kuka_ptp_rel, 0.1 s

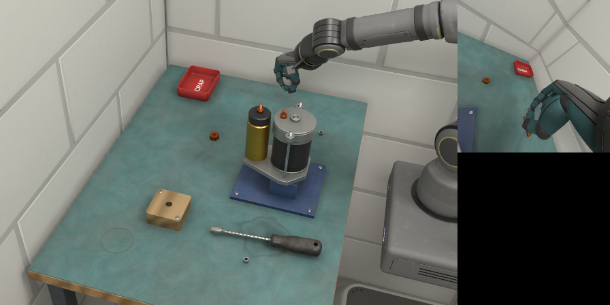R joints 39 -5 34 118 -35 41 65, 458 -94 168, 2 -2 -100, 68 -74 3, 2, tips 15 27 90, 16 45 92, 5 37 53. Torso joints 465. Base. Camera 320 977 901, 18 -73 -66, -96 -27 4

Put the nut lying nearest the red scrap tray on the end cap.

PTP_REL {A1 -1.88, A2 -3.36, A3 -0.53, A4 0.63, A5 2.94, A6 1.63, A7 -2.25}
GRIP(0.0)
